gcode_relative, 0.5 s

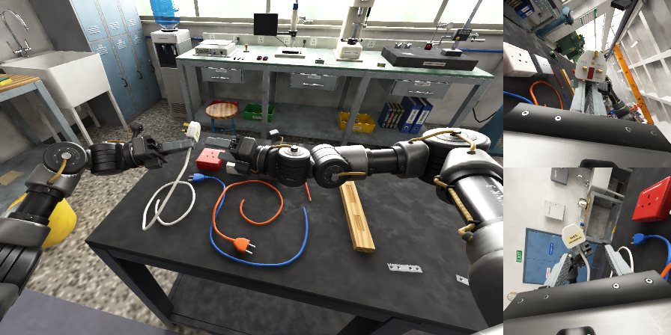R 599 -34 188, 64 76 -10, 30 -36 -88, 64. L 626 38 196, -2 -100 7, -63 7 78, 9. Base. Head -13 40. Camera 133 -19 514, 74 -17 -65, -23 -97 0

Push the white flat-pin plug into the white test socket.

T1 G91 G1 X18.9 Y5.5 Z27.8 A10.4 B-8.7 C4.6 S68.5
T2 G91 G1 X3.2 Y-1.3 Z17.9 A-5.9 B7.9 C5.7 S0.1
